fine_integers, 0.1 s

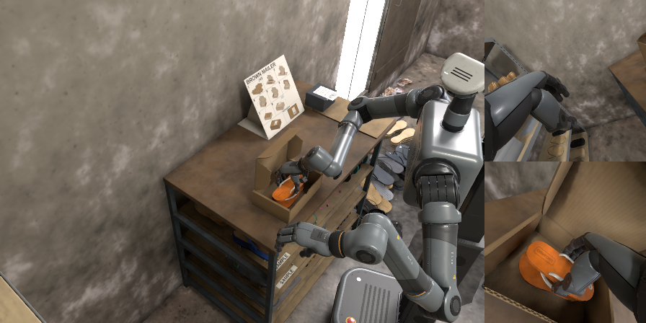R 526 13 60, -1 -1 -100, 95 -30 -1, 59, tips 17 8 124, 27 83 125, 6 84 125, -16 84 121. L 397 482 334, 42 -4 -91, -90 8 -42, 46, tips 17 -16 124, 26 -78 125, 6 -78 125, -15 -78 121. Base. Camera 296 1144 1249, 26 -69 -68, -94 -35 0
52618,1339,6005,-25319,-18568,191,5899,1715,772,12371,2682,8262,12459,560,8380,12456,-1588,8376,12121,39746,48164,33393,-19039,20777,-4651,4588,1682,-1583,12377,2640,-7818,12457,560,-7824,12467,-1539,-7816,12071,0,0,0

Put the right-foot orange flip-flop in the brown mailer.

52641,1364,4719,-25313,-18579,137,4412,1770,2048,12303,2683,7590,12413,560,7967,12412,-1598,8278,12116,39719,48120,33423,-19034,20777,-4651,4624,1690,-1556,12413,2607,-7860,12502,560,-7818,12471,-1586,-7831,12075,-3,-2,1
